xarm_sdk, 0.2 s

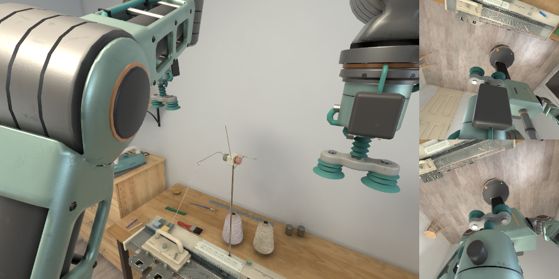R 388 29 1515, 0 0 -100, 0 -100 0, 40. L 457 385 1550, 14 1 -99, 0 -100 -1, 40. Camera 129 51 1631, 79 52 -33, 55 -84 0
right.set_servo_cartesian([387.6, 29.0, 1514.8, -179.9, 0.0, 0.0])
right.set_gripper_position(850)
left.set_servo_cartesian([456.7, 385.3, 1550.4, -179.6, -8.0, -0.1])
left.set_gripper_position(850)

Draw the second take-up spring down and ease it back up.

right.set_servo_cartesian([386.4, 29.2, 1515.1, -180.0, 0.0, 0.0])
left.set_servo_cartesian([503.4, 376.5, 1541.2, -179.6, -11.6, -0.1])
